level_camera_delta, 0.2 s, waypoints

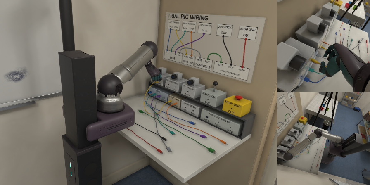R 152 502 1553, 17 92 36, 66 16 -73, 8, tips 17 31 107, 18 63 108, 6 43 74, -10 41 64, -22 40 58. Base. Camera 683, 1 36 93, 100 -4 0

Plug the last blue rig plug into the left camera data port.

R515497462485482498501t500497500i500502499m500500500r500500501l501500501 B500500500
